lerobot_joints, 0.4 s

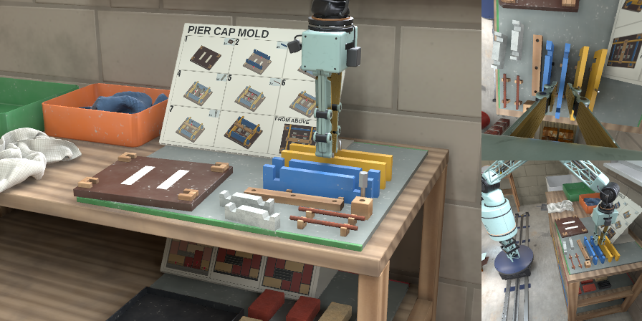R joints 76 59 63 0 59 -130, 273 -970 114, -1 1 -100, 81 -58 -2, 25. Torso joints 162. Base. Camera -1164 -519 603, 93 -17 -33, -19 -98 -2
{"j1.pos": 75.8, "j2.pos": 59.3, "j3.pos": 62.6, "j4.pos": -0.3, "j5.pos": 59.0, "j6.pos": -130.1, "grip.pos": 14, "t1.pos": 161.8, "forward.pos": 0.0, "left.pos": 0.0, "turn_left.pos": 0.0}

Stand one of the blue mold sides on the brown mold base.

{"j1.pos": 75.9, "j2.pos": 59.1, "j3.pos": 63.9, "j4.pos": -0.3, "j5.pos": 56.9, "j6.pos": -130.1, "grip.pos": 14, "t1.pos": 161.9, "forward.pos": 0.1, "left.pos": 0.2, "turn_left.pos": 0.0}
